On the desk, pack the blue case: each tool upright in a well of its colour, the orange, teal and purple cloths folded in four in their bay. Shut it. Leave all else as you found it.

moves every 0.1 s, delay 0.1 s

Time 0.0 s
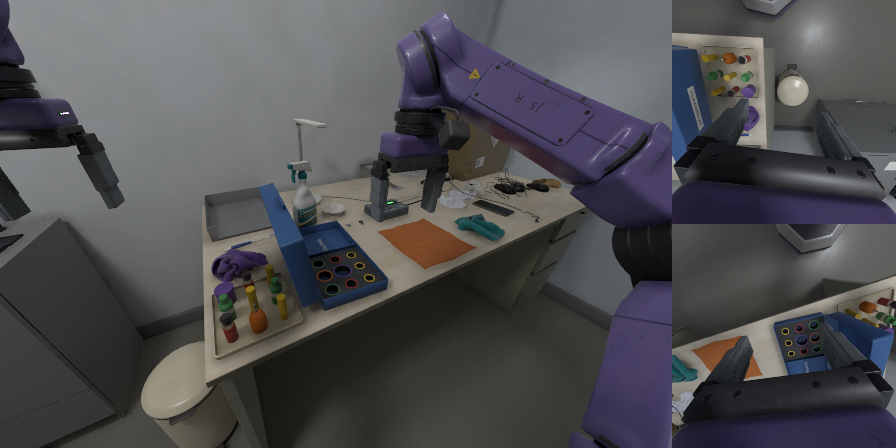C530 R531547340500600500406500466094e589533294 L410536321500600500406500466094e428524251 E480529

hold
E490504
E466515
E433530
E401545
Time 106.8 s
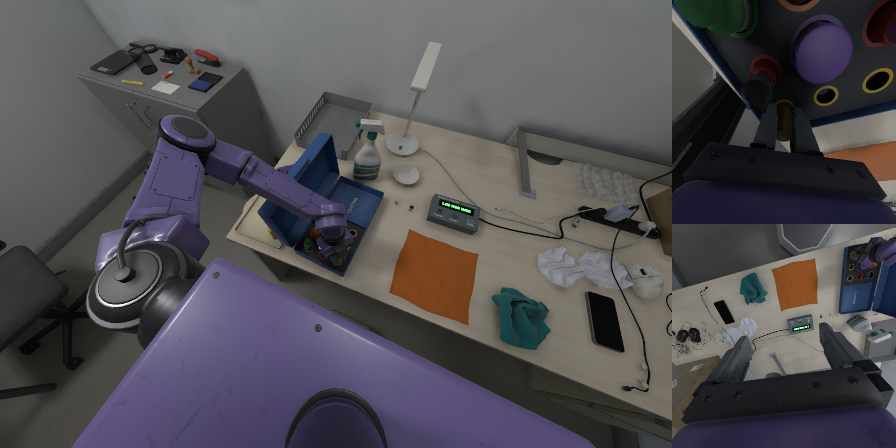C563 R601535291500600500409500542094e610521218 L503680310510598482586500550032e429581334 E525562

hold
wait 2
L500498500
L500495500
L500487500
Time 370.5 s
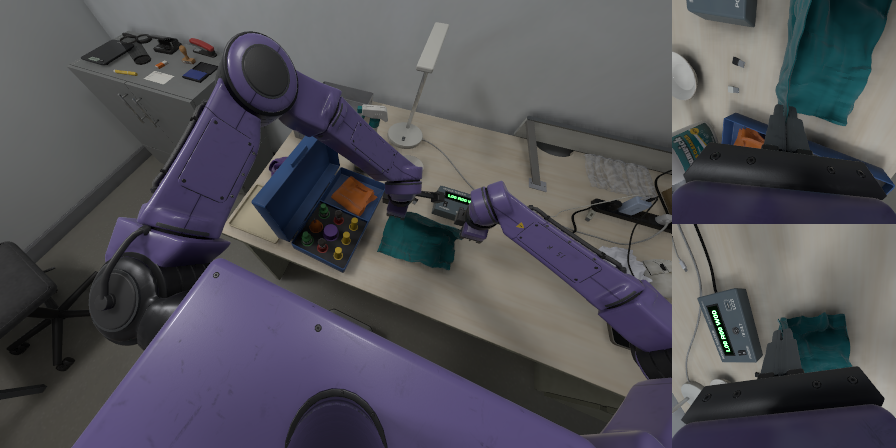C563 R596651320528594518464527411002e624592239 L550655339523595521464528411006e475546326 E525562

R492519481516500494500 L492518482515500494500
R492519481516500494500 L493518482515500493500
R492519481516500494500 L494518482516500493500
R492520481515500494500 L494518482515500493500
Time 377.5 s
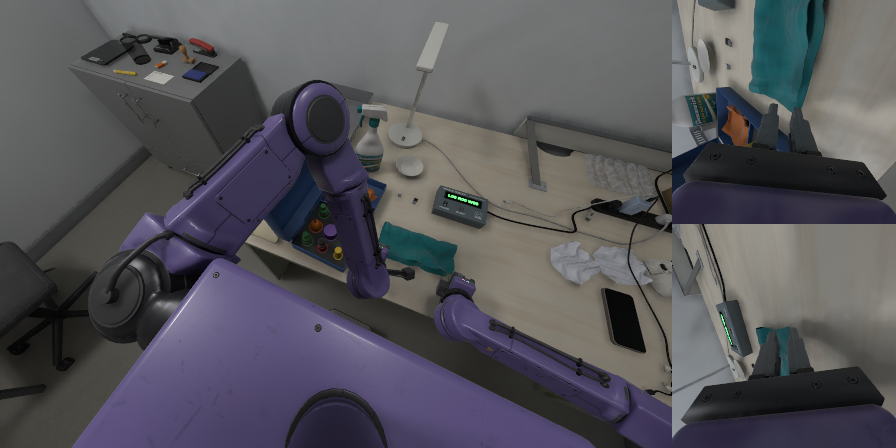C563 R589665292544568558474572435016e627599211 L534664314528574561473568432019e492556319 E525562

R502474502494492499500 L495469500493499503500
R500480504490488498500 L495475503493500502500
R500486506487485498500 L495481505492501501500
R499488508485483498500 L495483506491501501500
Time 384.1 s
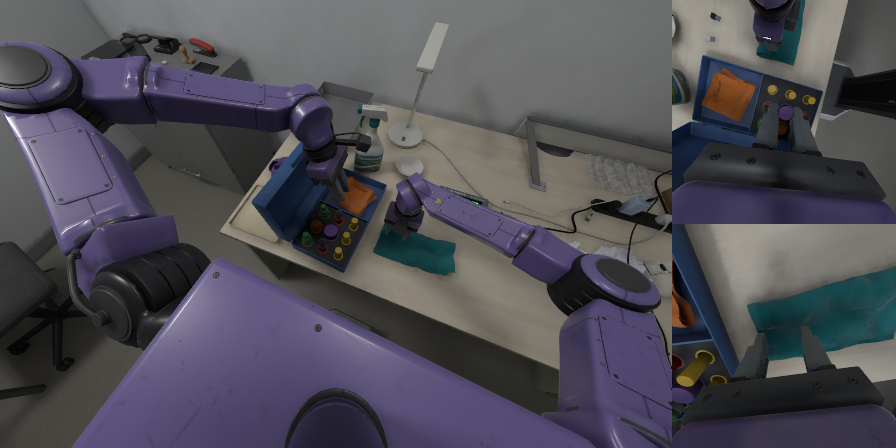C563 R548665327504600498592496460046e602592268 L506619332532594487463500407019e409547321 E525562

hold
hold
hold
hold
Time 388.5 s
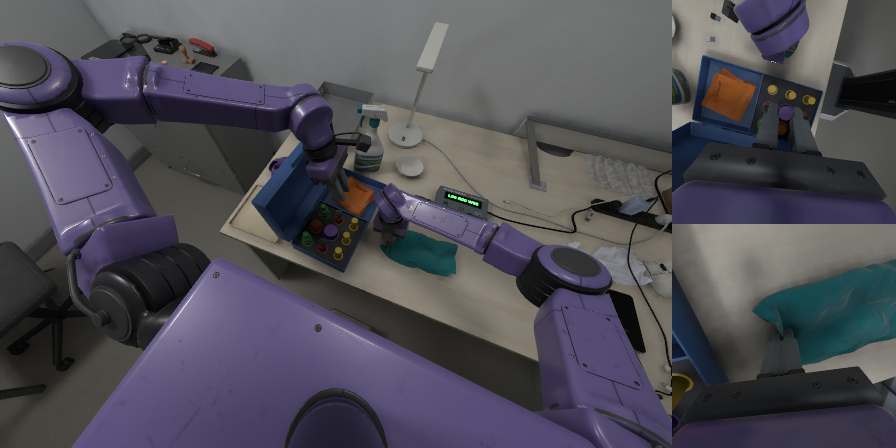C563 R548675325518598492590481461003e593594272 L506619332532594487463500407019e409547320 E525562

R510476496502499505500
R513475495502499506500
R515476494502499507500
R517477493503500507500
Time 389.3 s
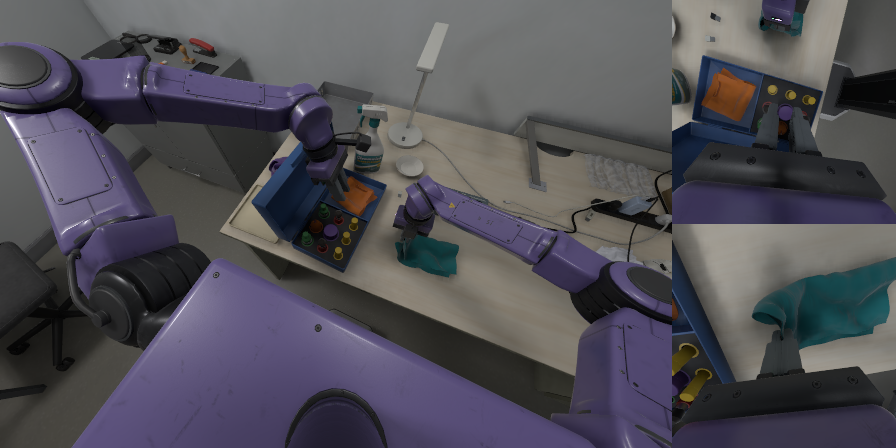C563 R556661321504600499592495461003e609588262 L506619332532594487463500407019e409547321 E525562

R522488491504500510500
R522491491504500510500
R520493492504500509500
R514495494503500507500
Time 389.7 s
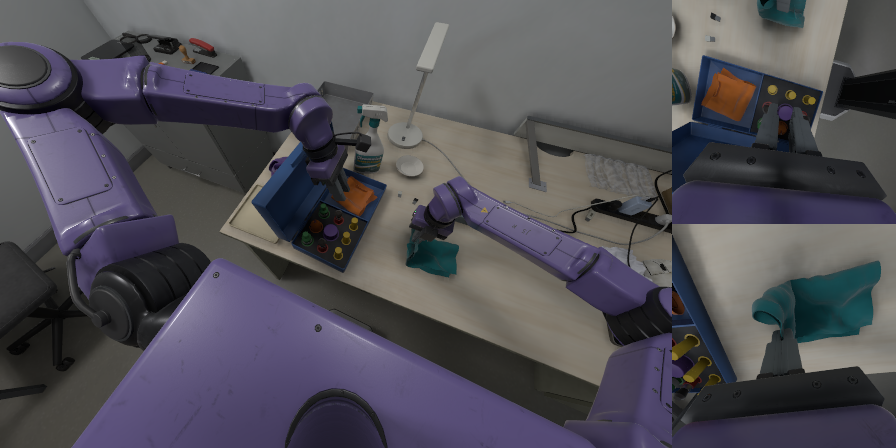C563 R563657319494600503592507462003e618588252 L506619332532594487463500407019e409547320 E525562

R509497496
hold
R502500500500500501500
hold
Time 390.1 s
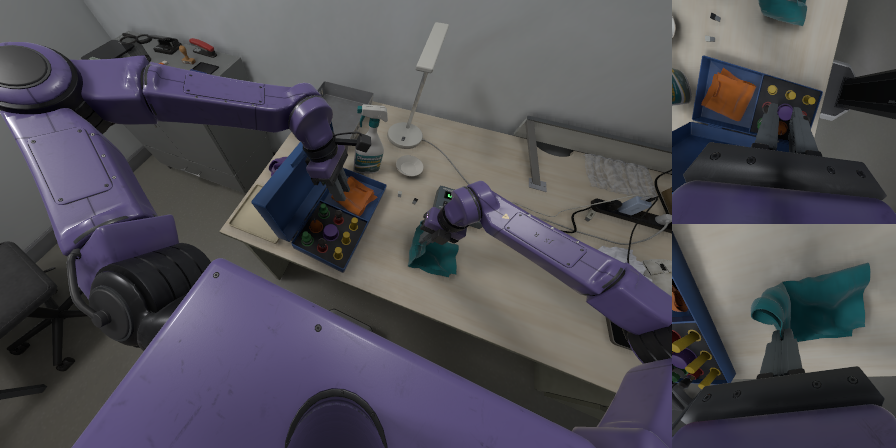C563 R567655317488599506591513462003e621588246 L506619332532594487463500407019e409547321 E525562

R500500500
hold
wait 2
R501500500500500501500
R502501499501500502500
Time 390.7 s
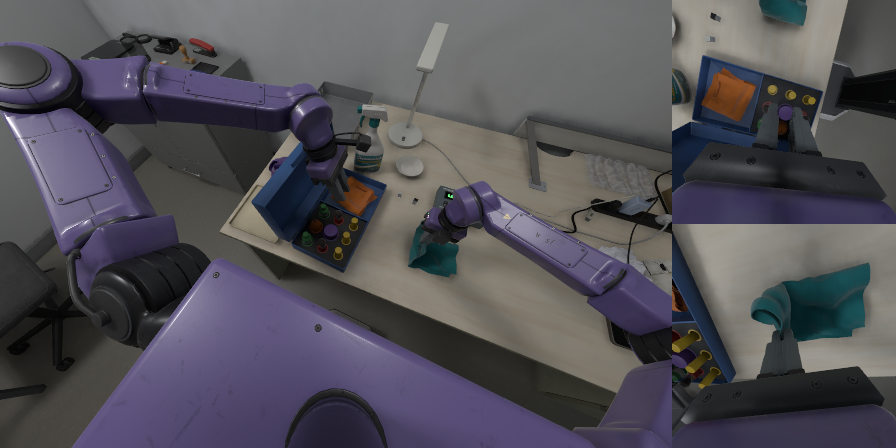C563 R567655317487599505591514462003e621588246 L506619332532594487463500407019e409547321 E525562

R507502497502500505500
R511503495503500508500
R516504493505500511500
R519506492506500514500
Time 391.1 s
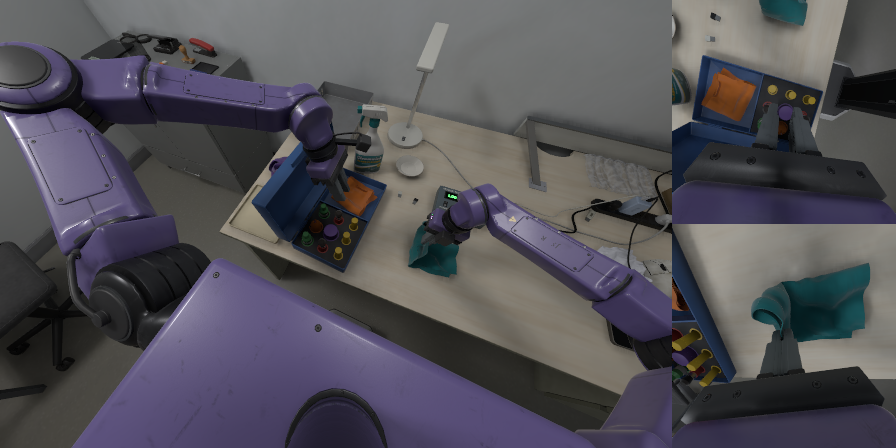C563 R569656316483598507591518462003e623589242 L506619332532594487463500407019e409547320 E525562

R521506491507500515500
R521507491506500515500
R521508491506500515500
R520510492506500515500
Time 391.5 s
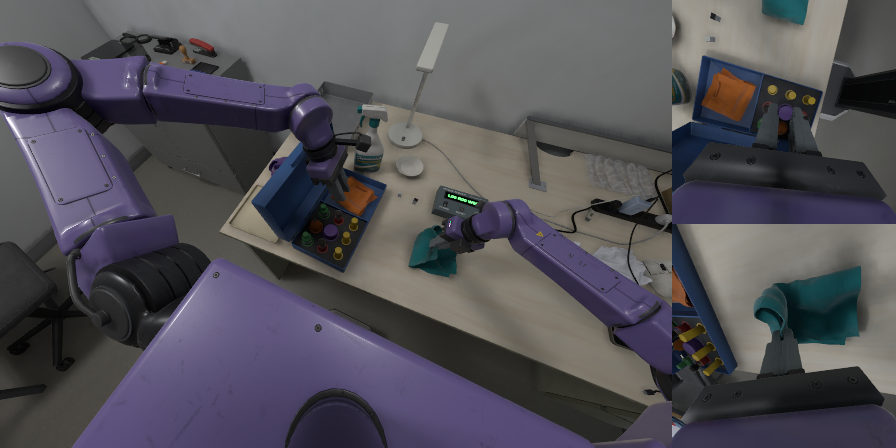C563 R575658313468594513587535464003e627591231 L506619332532594487463500407019e409547321 E525562

R519512492506500514500
R519513492506501514500
R519514492506500514500
R519515493506500513500
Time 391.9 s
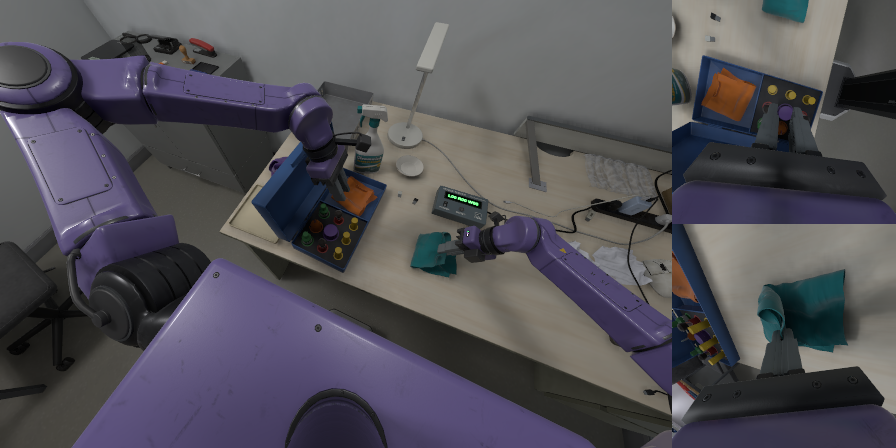C563 R581661311453586519580550467003e628593222 L506619332532594487463500407019e409547321 E525562

R517516493506500513500
R516516494505501513500
R515516494505501512500
R513514495505500510500
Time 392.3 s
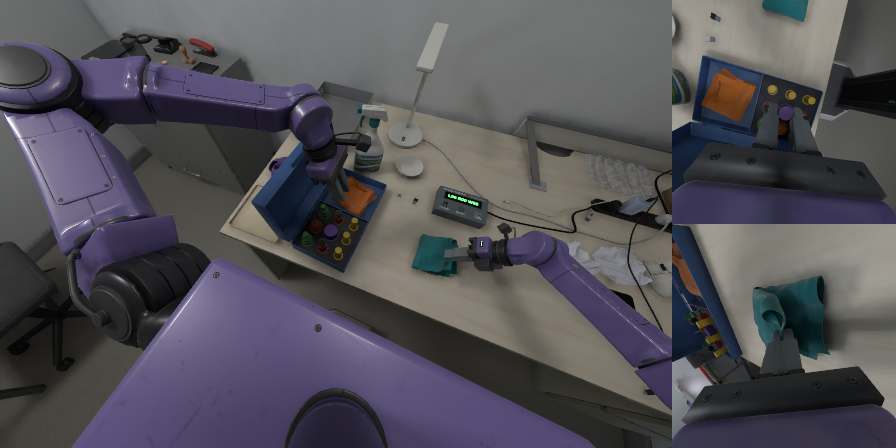C563 R587666308441577524571564470003e628596217 L506619332532594487463500407019e409547321 E525562

R509511496503500507500
R505507498502500505500
R502503499
hold
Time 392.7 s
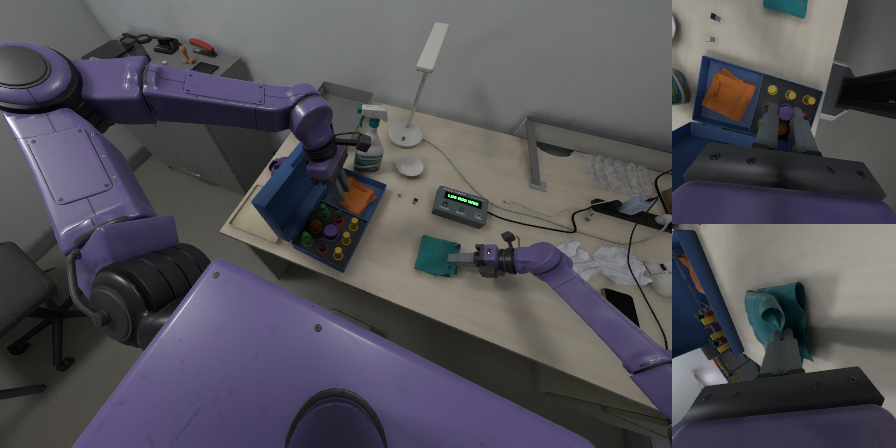C563 R590670307434570528565571473003e627598215 L506619332532594487463500407019e409547321 E525562

hold
hold
R500499500500500500510e499503498
R499498500500500500524
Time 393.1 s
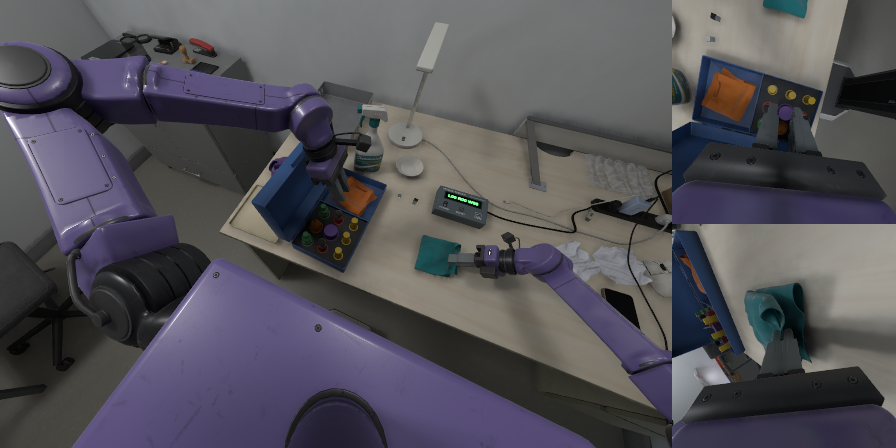C563 R591671307434569528564572473005e627598215 L506619332532594487463500407019e409547321 E525562

R498495500
R498493501500500500507
R498493501
hold
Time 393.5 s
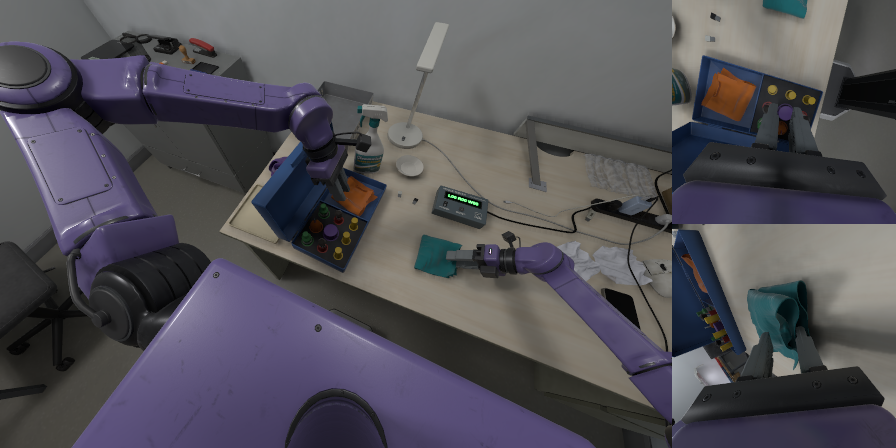C563 R590669307434569528564572473034e627599214 L506619332532594487463500407019e409547321 E525562

R499497500
hold
hold
hold
R501499500
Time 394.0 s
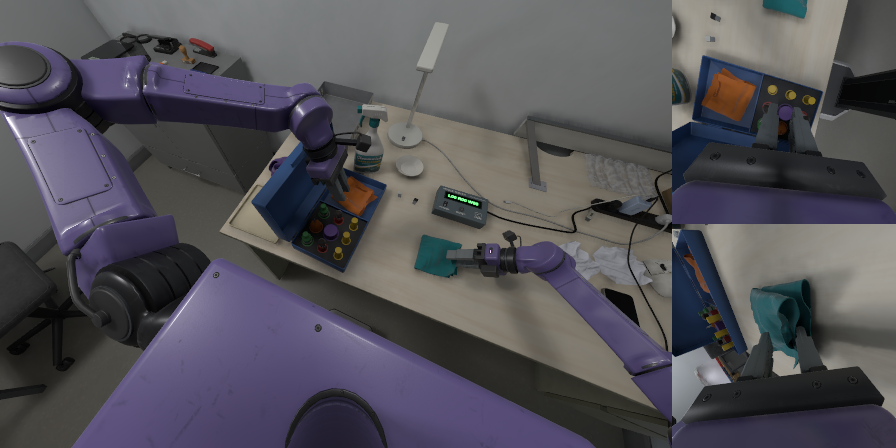C563 R590668307434569528564572473034e627598214 L506619332532594487463500407019e409547321 E525562

R503499499
R509499497
R515498494
R520497491
R523496490
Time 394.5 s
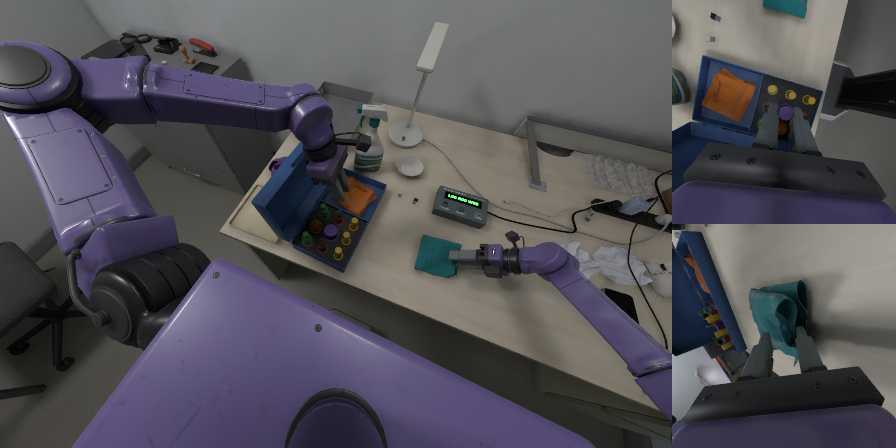C563 R592668306434569528564572473034e627597213 L506619332532594487463500407019e409547320 E525562

R524492490
R524487490
R523477490
R523470489499499499500
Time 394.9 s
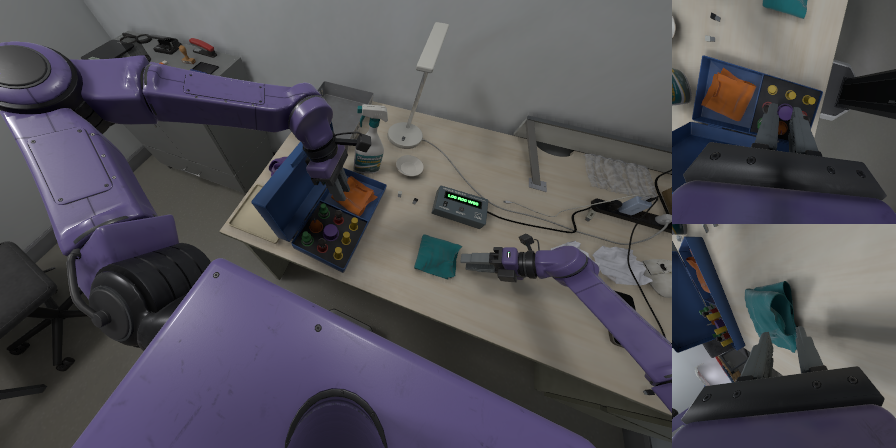C563 R600665303434569528564572473034e628595211 L506619332532594487463500407019e409547321 E525562

R526469485499499496500
R530472480497498493500
R536477473496498490500
R539482469495497488500
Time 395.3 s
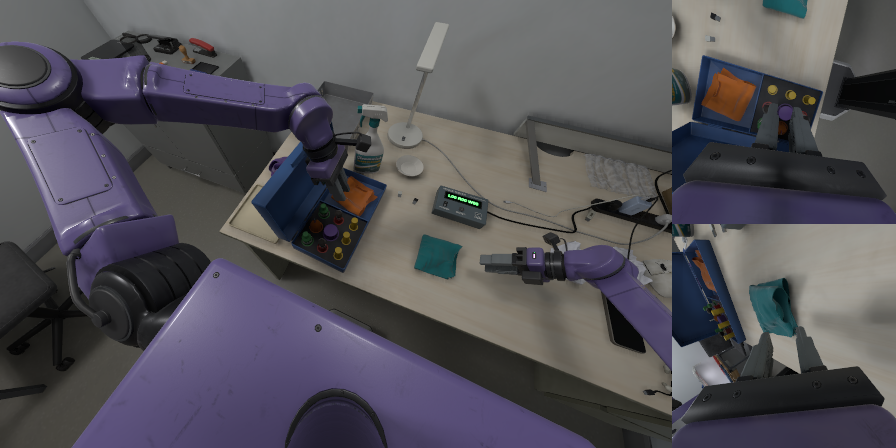C563 R608656298436572527567569473034e630589206 L506619332532594487463500407019e409547321 E525562

R540485468495497487500
R537487470495497487500
R528490477496497490500
R518494485
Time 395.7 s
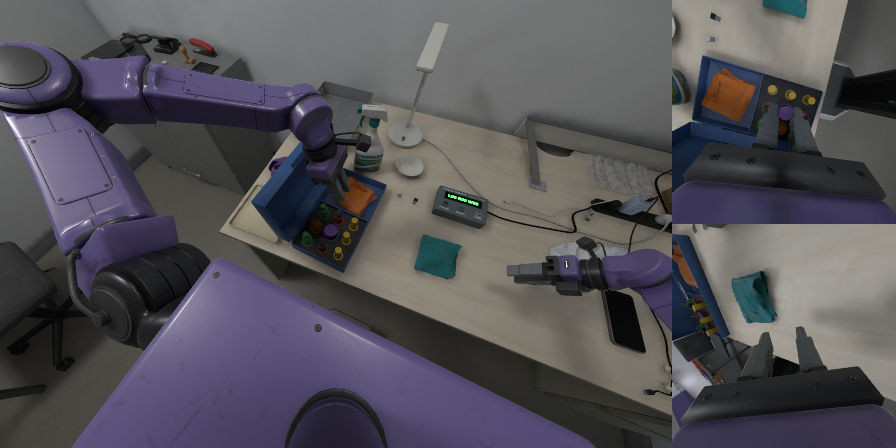C563 R620651288446581521576558472034e630582199 L506619332532594487463500407019e409547321 E525562

R509497493
R504499497499500499500 L500500500
hold
hold
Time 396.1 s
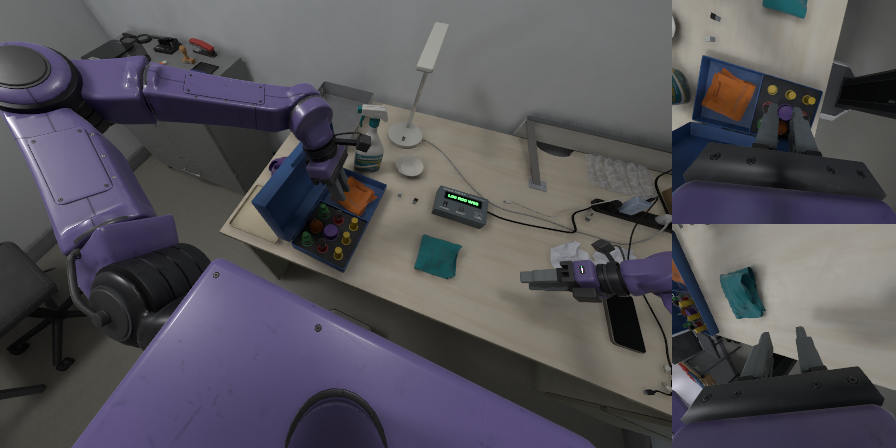C563 R625649285450585518580553472034e630580197 L506619332532594487463500407019e409547321 E525562

hold
L501500499
L503501498
L511504495501500501500
L520508492501500503500
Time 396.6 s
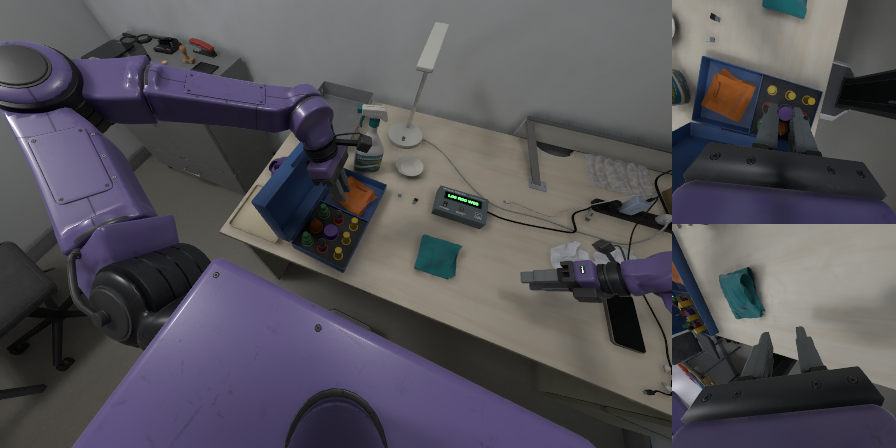C563 R625649285450585518580553471034e630580197 L506619332532594487463500407019e409547321 E525562

L532512487502500505500
L542516483502500506500
L549518480503500506500
L552520478503500507500
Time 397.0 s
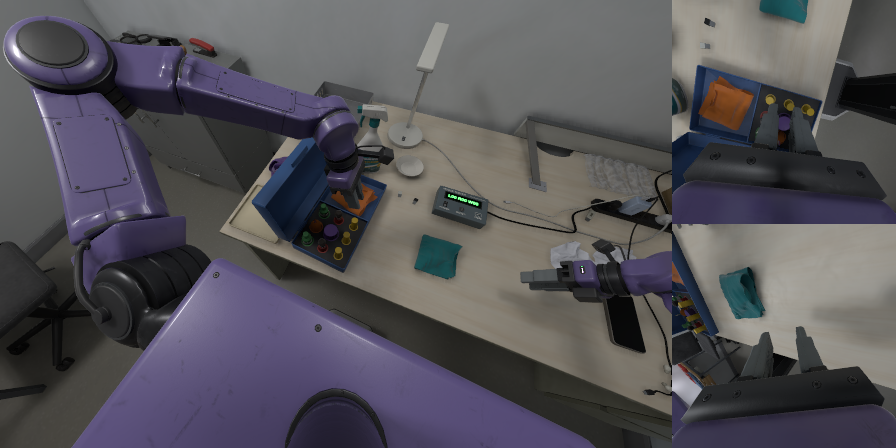C563 R625649285450585518580553471034e630580197 L517623328526596489463500407019e421543325 E525562

L553520477503500507500
L554520476503500507500
L553521476503500506500e576500500
L553523477503500506507
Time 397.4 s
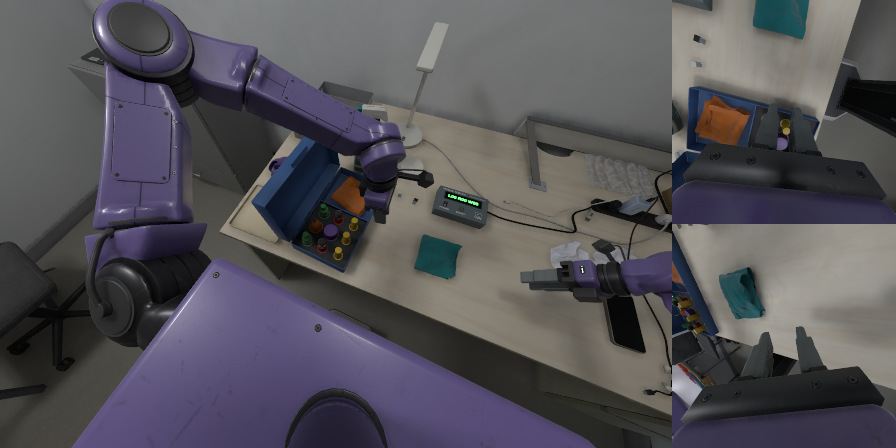C563 R625649285450585518580553471034e630580197 L534630321518598493463500407019e445541329 E525562

L551527477504499505500
L549531478504498505513
L547534478505498504500
L546536479505498503508
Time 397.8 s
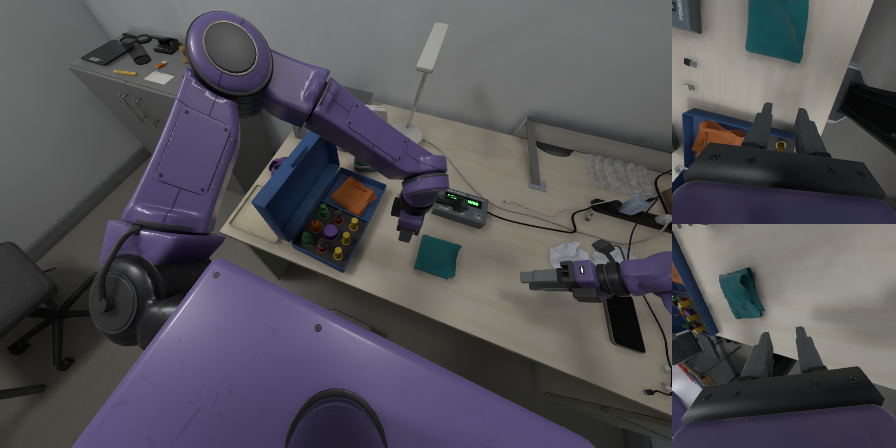C563 R625649285450585518580553471034e630581197 L550639313511599497464501407034e468543327 E525562

L545537479506498503500
L545538480506498503508
L544537480505498503500
L542535480505498503503
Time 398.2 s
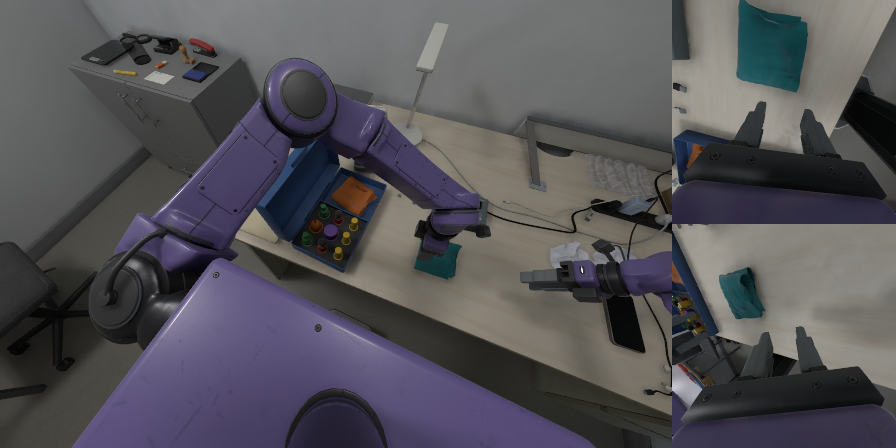C563 R625649285450585518580553471034e630581197 L565651306506600503466505406050e488552321 E525562

L537530483505498502500e538537473
L529525487504498502500e527536479
L519516492e517528487
L511509496e509518493
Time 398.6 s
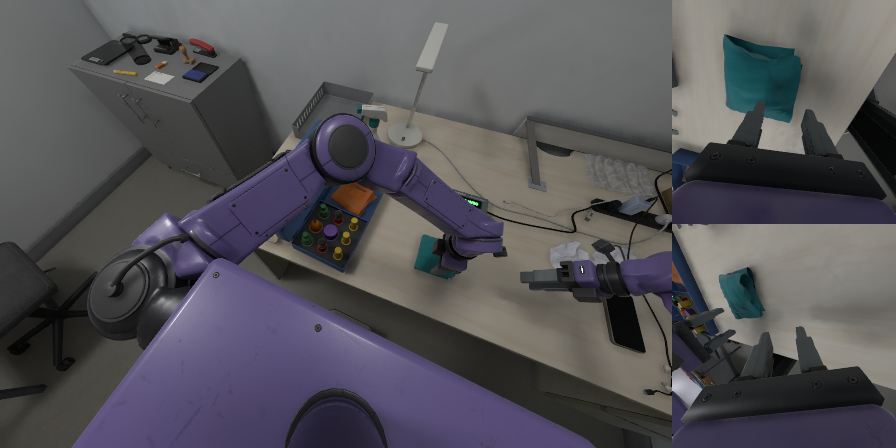C563 R625649285450585518580553471034e629580197 L576661301503600507468508406053e502564312 E525562

L505504499e502508498
Le500506501
hold
hold
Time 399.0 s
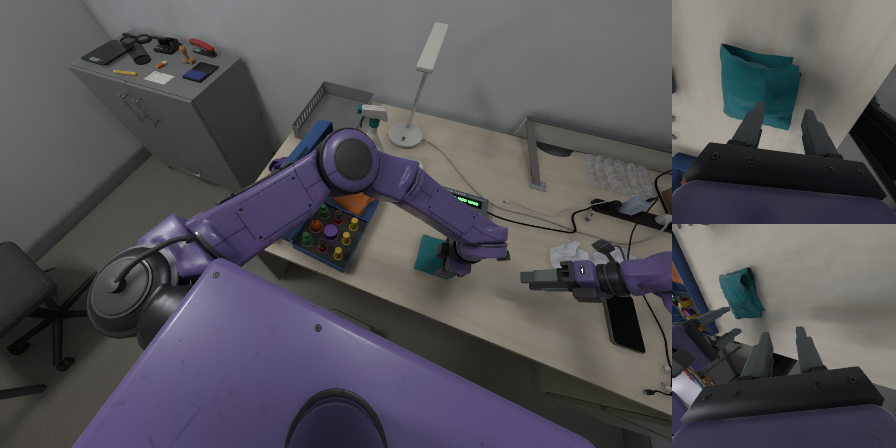C563 R625649285450585518580553471034e630580197 L578662300503600508468508406053e504568310 E525562

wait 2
L499502500
L499504500e500505501
Re500500500 L499511500e499513502
Re500500500 L500516500e499521502
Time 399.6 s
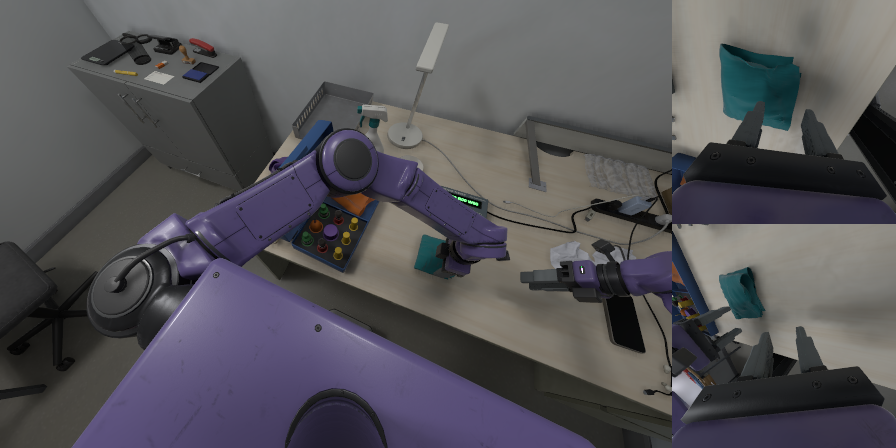C563 R625649285450585518580553471034e630581197 L578663300503600508468508406053e503569310 E525562

L500522500e498527502
L500524500e498530501
L500525500e499529499
L500523500e500523497
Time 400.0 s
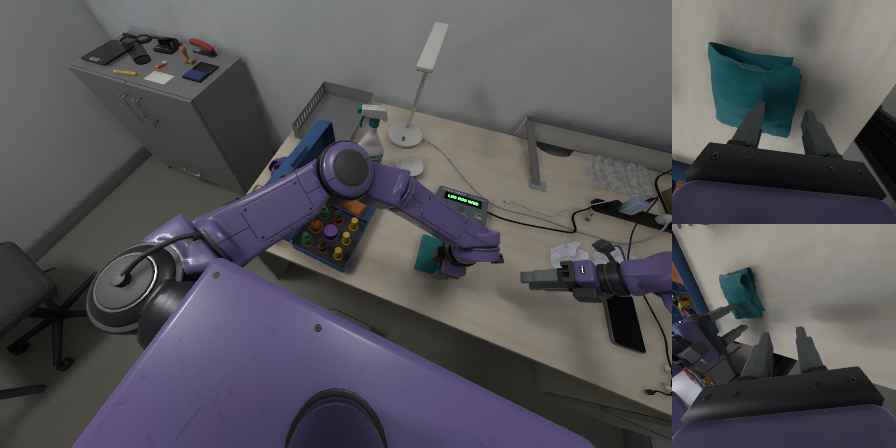C563 R625649285450585518580553471034e630580197 L578669300503600508468508406053e503577311 E525562

L499518500e501516497
L500512499e499510498
hold
L500503500
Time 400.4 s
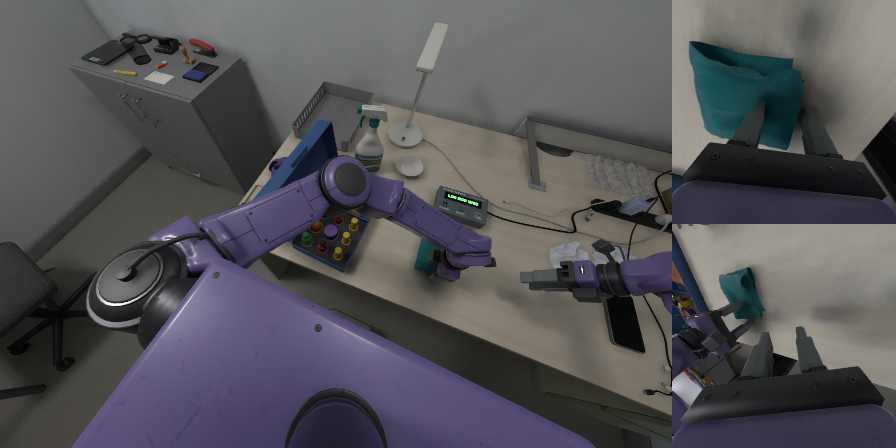C563 R625649285450585518580553471034e630581197 L578676300503600508468508406053e503583310 E525562

hold
hold
L500500502501500500494
L501500503502500500487
L501500505503500499500
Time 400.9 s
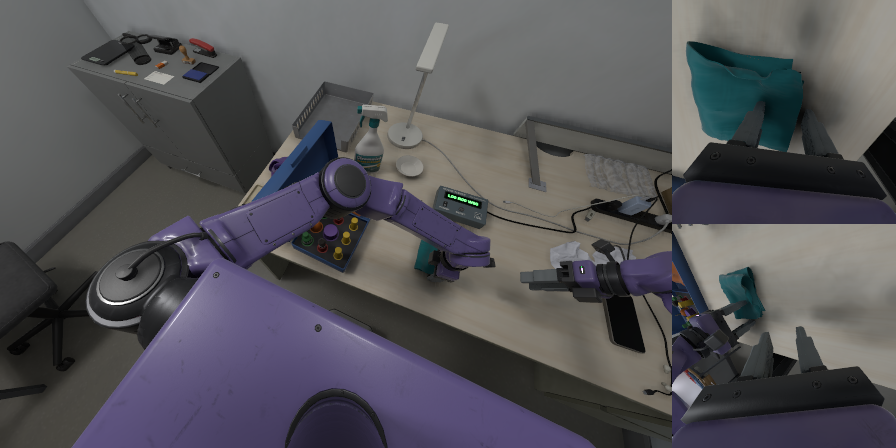C563 R625649285450585518580553471034e630581197 L578676300503600508468508406049e503584310 E525562

L501500505503500499493
L501500505503500499500
L502500505503500499493
L502500506504500499500
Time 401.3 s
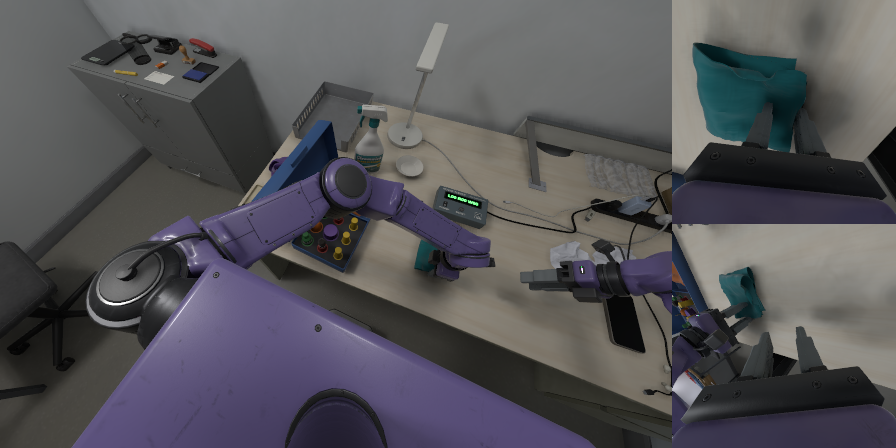C563 R625649285450585518580553471034e630581197 L578676302503599511468511406033e503583310 E525562

L502500506504500498493
L502500505505500498500e498501501
L501500505507500497493e498503502
L501500505509500497500e499505501
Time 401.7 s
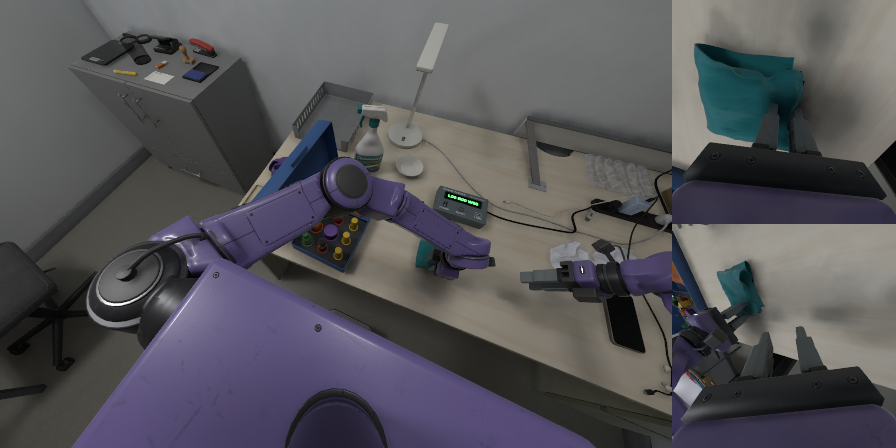C563 R625649285450585518580553471034e630581197 L579676303505599515468516407019e503583310 E525562

L501500505509500497500
L501500503507500497500
hold
hold
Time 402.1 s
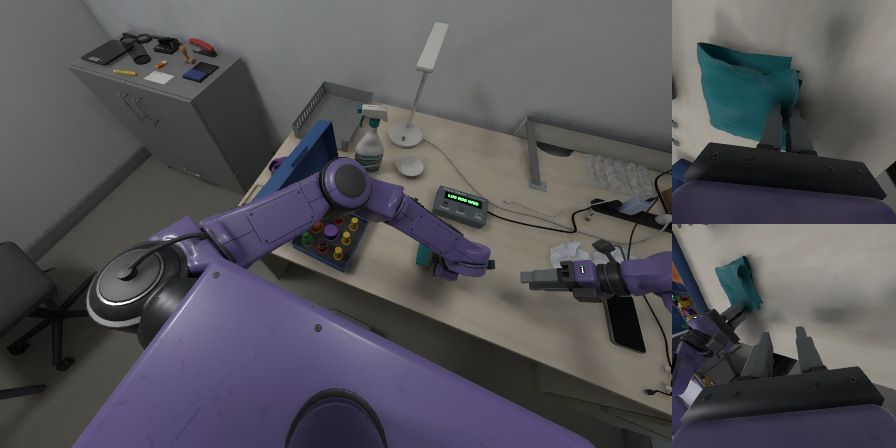C563 R625649285450585518580553471034e630580197 L580676305508597524469526408012e503583310 E525562

L501501501501500500494
L501501501500500500494
hold
hold
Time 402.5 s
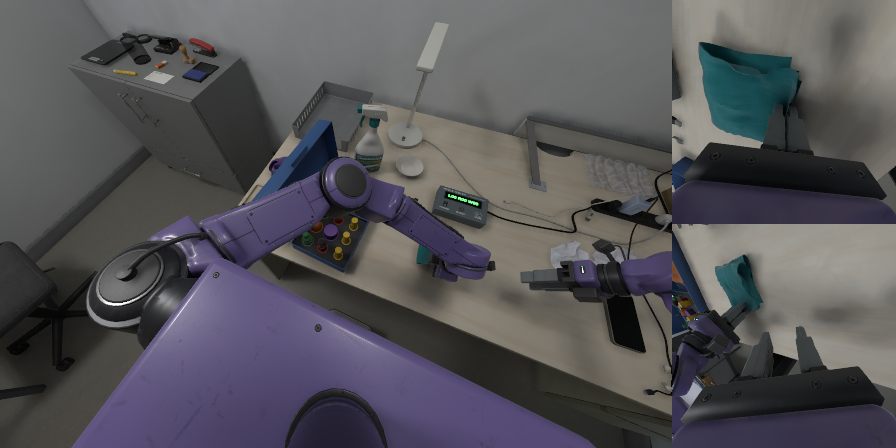C563 R625649285450585518580553471034e630580197 L580675305509596526469528409007e503583310 E525562

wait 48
L500501501
L500499501500500501500
L500493502
L500487502
L500481503
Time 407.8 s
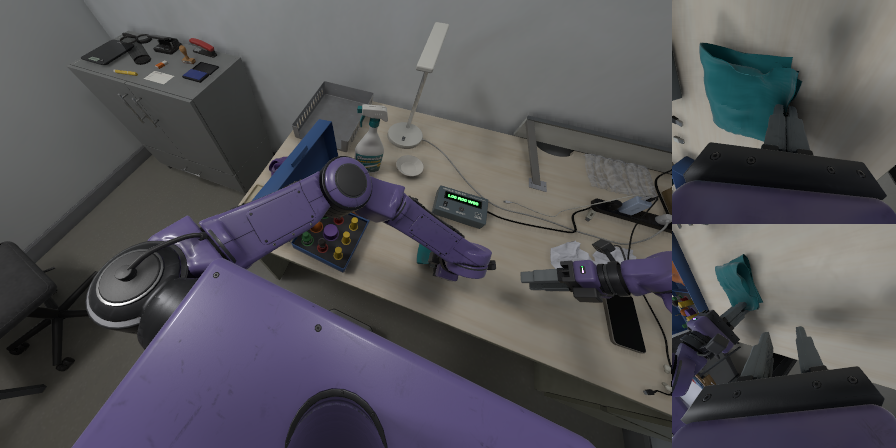C563 R625649285450585518580553471034e630580197 L580674305509596526469528409005e503583310 E525562

L501476503
L501475503
L501477502
L500484502
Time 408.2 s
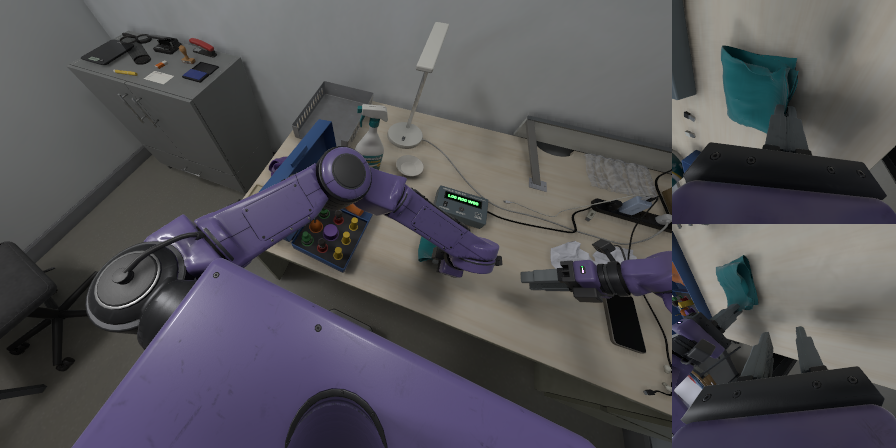C563 R625649285450585518580553471034e630580197 L580668306509596526469527409004e502578312 E525562

L500490501
L500495501
hold
hold
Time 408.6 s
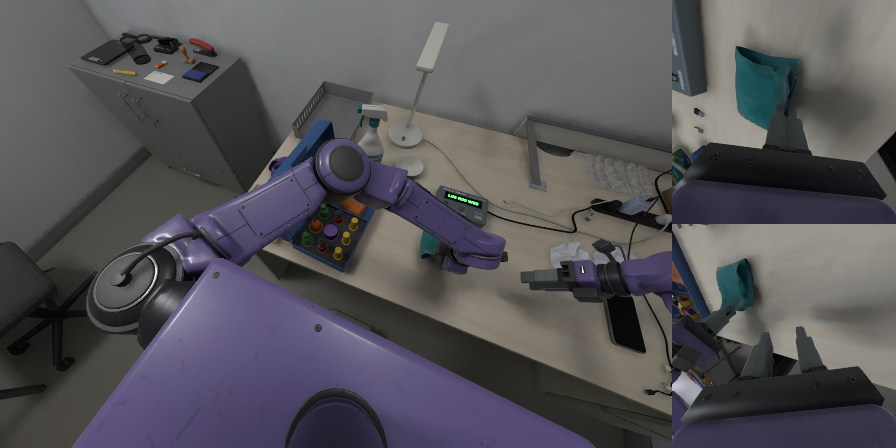C563 R625649285450585518580553471034e630580197 L580663307509596526469527409004e502575312 E525562

hold
L500499500
L500496501
L501489503501500499500
L501482505502500499500
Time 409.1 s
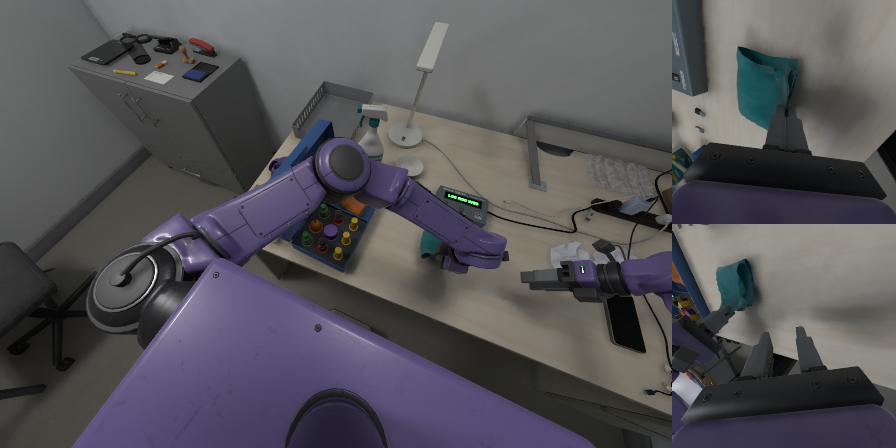C563 R625649285450585518580553471034e630580197 L580663307509596526469527409004e502575312 E525562

L502472508503500499500
L502465510504500499500
L501460512504499499500
L499461513504497499500
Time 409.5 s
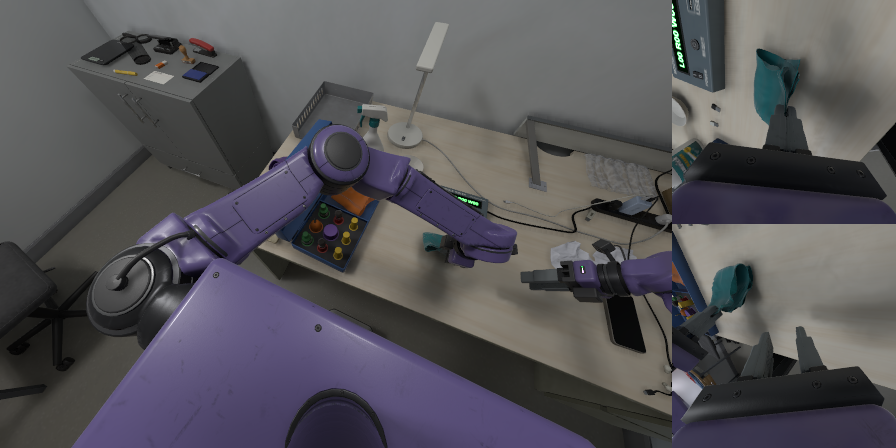C563 R625649285450585518580553471034e630580197 L581654309510595529470531410004e501570314 E525562

L493466516503493499500
L487471518503490498500
L481477522502486498500
L477480523502484498500
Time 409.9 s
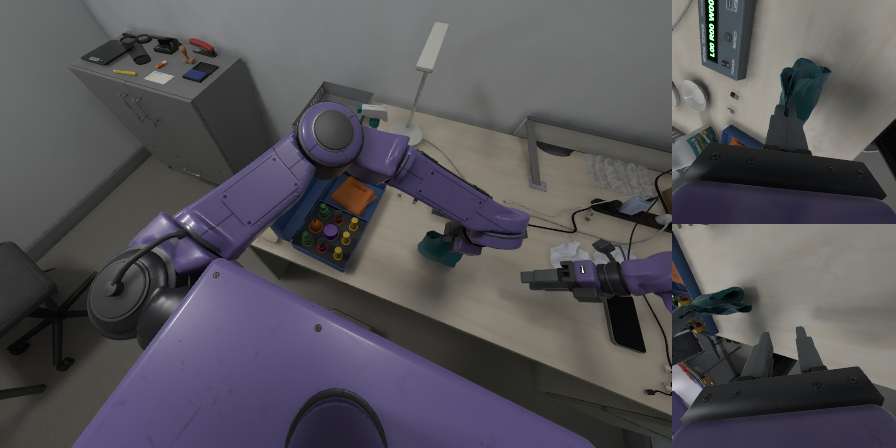C563 R625649285450585518580553471034e629580197 L579643315509594533477535409004e498563316 E525562

L475483524502482499495
L474484524502482499500
L474485524501482499500
L474487524501482499500
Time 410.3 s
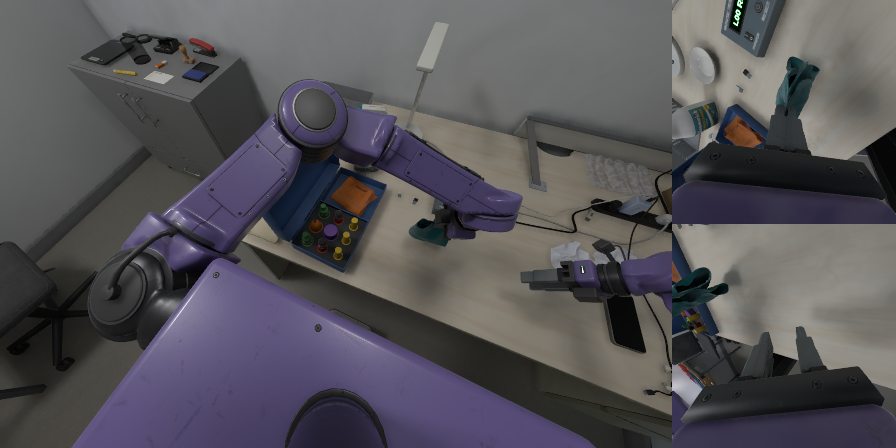C563 R625649285450585518580553471034e630580197 L571637322504593537496537407003e492558319 E525562

L473490525500482499500
L473494525500482499500
L472496525500481499500
L473498525500481499500
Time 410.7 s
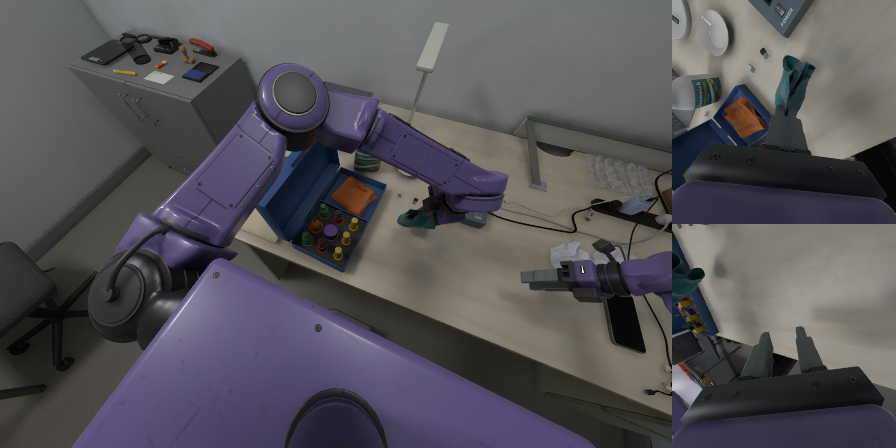C563 R625649285450585518580553471034e630580197 L562634330498593537515537408003e486555323 E525562

L473498525499482500500
L473498526499482500500
L473498526499482499500
L473499525499481499500
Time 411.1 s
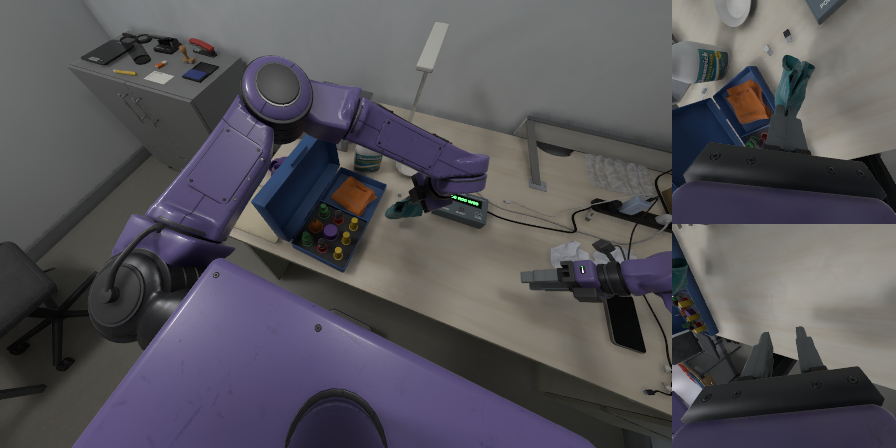C563 R625649285450585518580553471034e630580197 L554633339491593535534536413003e480554326 E525562

L473499525499481499500
L473499525500482500500
L472499525500482500500
L471499525500482499500
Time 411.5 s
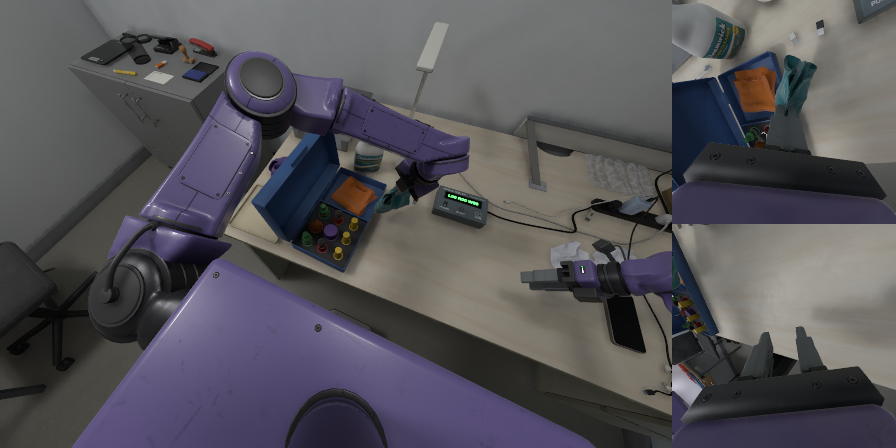C563 R625649285450585518580553471034e630580197 L545633347485594532552535422003e474554329 E525562

L469501526499482499500
L466502526499482499500
L464503526500482499500
L464504526500482498500
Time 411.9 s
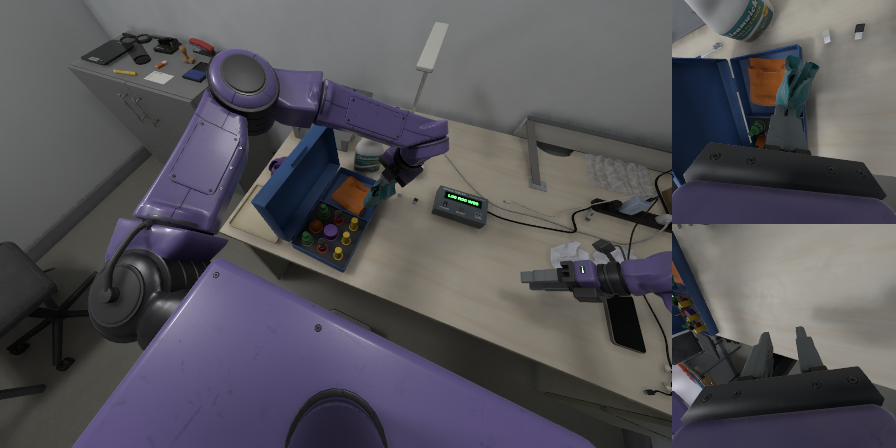C563 R625649285450585518580553471034e630580197 L535633355480594527567533433003e468554332 E525562

L464504526500482498500
L465504525500482498500
L469503523500484499500
L474502519500487499500
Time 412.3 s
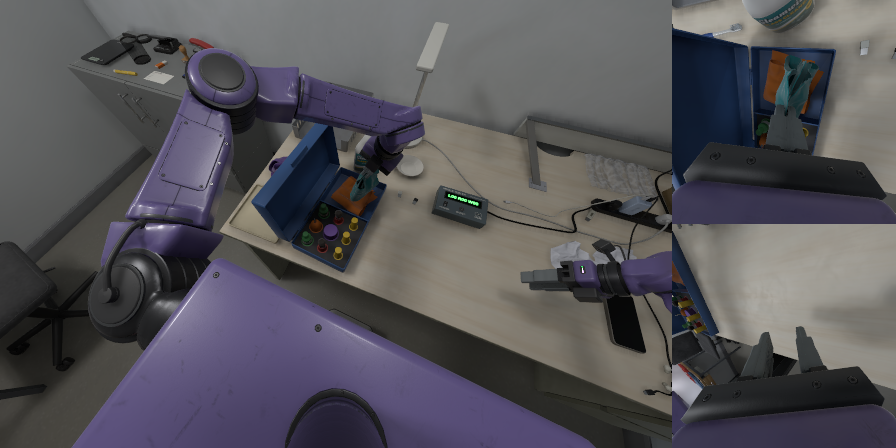C563 R625649285450585518580553471034e630580197 L523635364477595523580532448003e459555334 E525562

L482501513
L490501507500495500500
R500500500
L498500501500499500500
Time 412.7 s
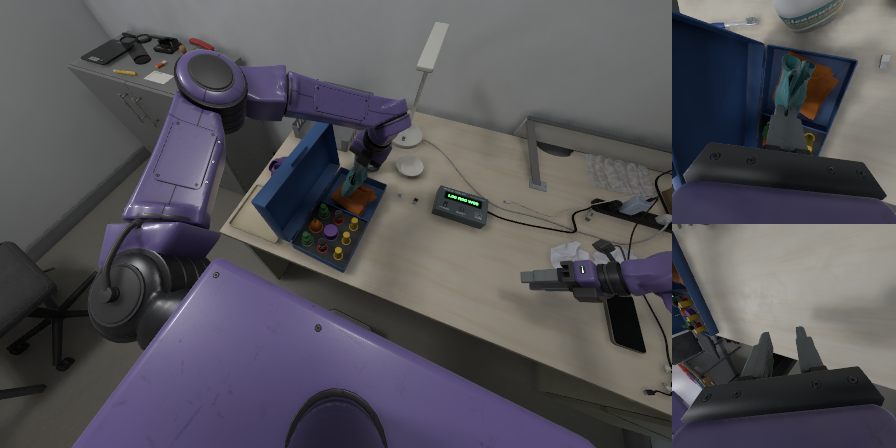C563 R625649285450585518580553471034e630580197 L518635368476595521584531456003e455556335 E525562

hold
hold
hold
L499500500
